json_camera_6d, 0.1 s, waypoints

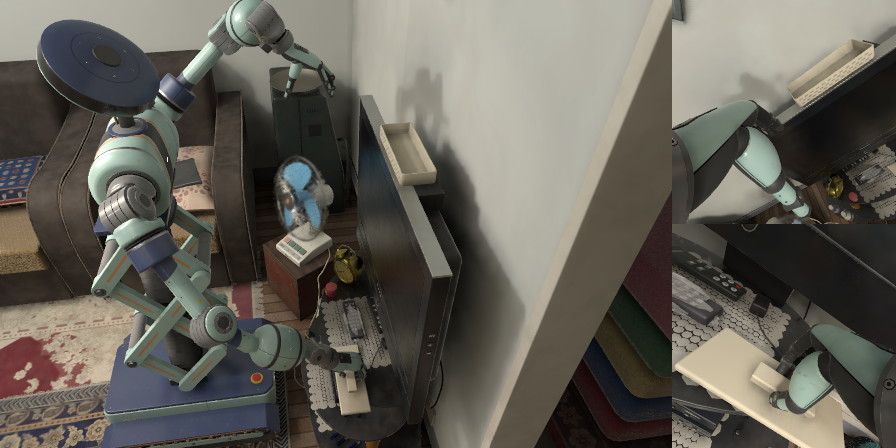R 47 471 1579, 8 71 70, 98 -20 9, 23, tips 15 25 124, 21 64 125, 4 63 126, -13 62 122. L -72 -347 1333, 1 76 65, -99 10 -11, 96, tips 15 12 123, 21 -106 124, 4 -106 125, -13 -107 122. Camera 1416, -1 -76 -65
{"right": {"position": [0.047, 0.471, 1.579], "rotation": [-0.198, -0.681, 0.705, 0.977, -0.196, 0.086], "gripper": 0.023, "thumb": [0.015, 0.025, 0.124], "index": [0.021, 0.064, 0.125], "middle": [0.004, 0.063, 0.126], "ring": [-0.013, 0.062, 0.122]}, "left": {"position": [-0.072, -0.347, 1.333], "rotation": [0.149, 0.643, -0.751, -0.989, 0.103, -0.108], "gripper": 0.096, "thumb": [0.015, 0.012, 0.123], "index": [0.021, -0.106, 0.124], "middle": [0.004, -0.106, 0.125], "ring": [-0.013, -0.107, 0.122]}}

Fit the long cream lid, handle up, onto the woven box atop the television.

{"right": {"position": [0.045, 0.471, 1.580], "rotation": [-0.196, -0.687, 0.700, 0.977, -0.195, 0.082], "gripper": 0.008, "thumb": [0.016, 0.040, 0.120], "index": [0.021, 0.057, 0.123], "middle": [0.004, 0.056, 0.124], "ring": [-0.013, 0.060, 0.121]}, "left": {"position": [-0.071, -0.347, 1.332], "rotation": [0.149, 0.643, -0.751, -0.989, 0.103, -0.108], "gripper": 0.096, "thumb": [0.015, 0.012, 0.123], "index": [0.021, -0.106, 0.124], "middle": [0.004, -0.106, 0.125], "ring": [-0.013, -0.107, 0.122]}}
